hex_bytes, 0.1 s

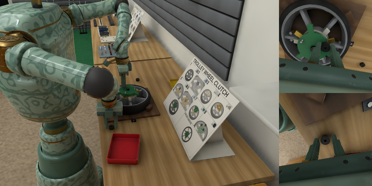R -139 669 828, 0 100 0, 100 0 3, 32. L -92 576 1064, 0 100 0, -18 0 98, 24. Base. Camera 679, -1 51 86, 100 1 0

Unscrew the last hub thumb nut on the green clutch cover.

800800800800800800B538037FD7FF8057F655FFF6800800800
